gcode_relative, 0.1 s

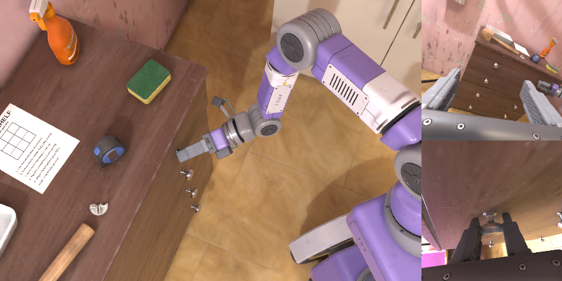R 404 -502 46, 93 -8 -35, -35 -36 -87, 34. L 445 243 283, 63 -76 -18, -71 -65 27, 94. Camera 463 -35 1230, -10 -37 -92, -93 37 -4

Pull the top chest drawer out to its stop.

T1 G91 G1 X-10.4 Y10.6 Z0.1 A0.2 B0.0 C0.0 S0.0
